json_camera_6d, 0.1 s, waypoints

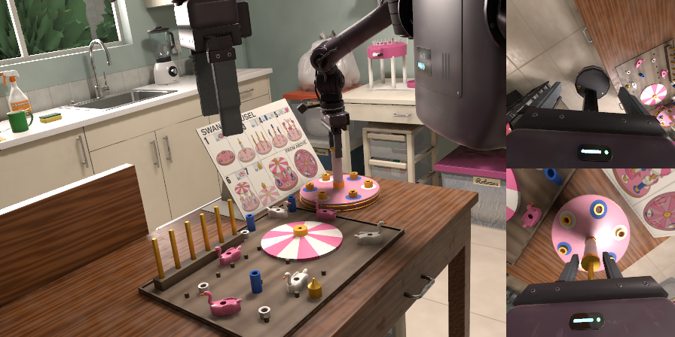R 246 -51 1473, 13 94 31, -11 -29 95, 45. L -37 -61 550, 13 94 31, -26 -27 93, 110. Base. Camera 586, -13 -94 -31
{"right": {"position": [0.246, -0.051, 1.473], "rotation": [-0.985, 0.161, -0.068, -0.114, -0.295, 0.949], "gripper": 0.045}, "left": {"position": [-0.037, -0.061, 0.550], "rotation": [-0.957, 0.200, -0.212, -0.261, -0.266, 0.928], "gripper": 0.110}, "base": [0.000, 0.000, 0.000]}

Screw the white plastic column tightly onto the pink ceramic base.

{"right": {"position": [0.246, -0.051, 1.473], "rotation": [-0.536, 0.334, -0.775, -0.833, -0.062, 0.549], "gripper": 0.045}, "left": {"position": [-0.037, -0.062, 0.549], "rotation": [-0.961, 0.192, -0.201, -0.249, -0.274, 0.929], "gripper": 0.110}, "base": [0.000, 0.000, 0.000]}
